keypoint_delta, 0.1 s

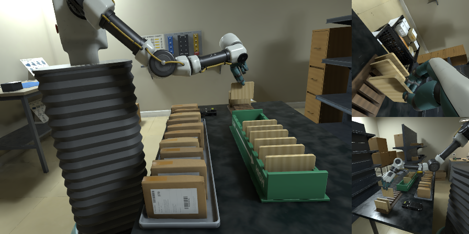R 297 195 1051, 42 91 1, 9 -5 99, 4, tips 15 37 124, 24 55 125, 6 56 125, -9 40 59, -21 40 54. Base. Camera 1093, -3 31 95, 100 9 0

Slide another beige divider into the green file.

R493481451500500504499500495t501512496i499495498m500494497r500501498l500501499 B500500500
